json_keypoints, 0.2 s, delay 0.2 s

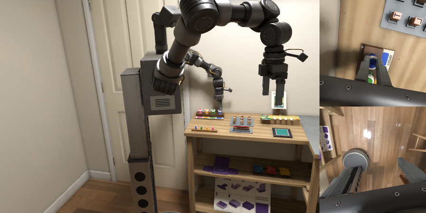R 441 -454 1334, 0 0 -100, 0 -100 0, 110. L 455 597 925, 10 -3 -99, -28 -96 0, 16. Base. Camera 117 -1307 1611, -7 94 -32, 100 5 -8
{"right": {"points": [440.9, -453.8, 1454.5, 440.8, -389.0, 1334.4, 440.9, -519.0, 1334.6]}, "left": {"points": [443.4, 600.4, 1044.4, 450.2, 579.6, 925.1, 460.0, 613.8, 925.0]}, "base": [0.0, 0.0, 0.000]}

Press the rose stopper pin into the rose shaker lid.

{"right": {"points": [439.8, -455.7, 1454.2, 439.8, -390.8, 1334.2, 439.9, -520.8, 1334.2]}, "left": {"points": [440.2, 595.0, 1049.9, 447.2, 574.3, 930.5, 457.0, 608.5, 930.5]}, "base": [-0.2, 0.0, 0.000]}
